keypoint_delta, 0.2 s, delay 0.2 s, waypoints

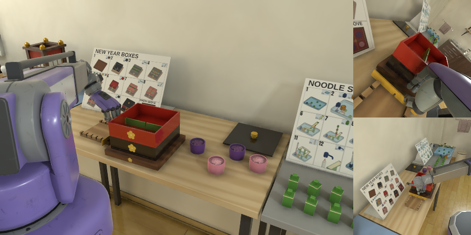R -249 543 1029, 0 100 0, 91 0 -41, 14, tips 15 33 122, 21 62 123, 4 62 123, -13 63 119, -28 65 108. Base. Camera 619, 0 45 89, 100 0 0

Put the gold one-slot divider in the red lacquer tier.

R500515499494500502502500499t500500500m500500500r500499500l500500500 B500500500
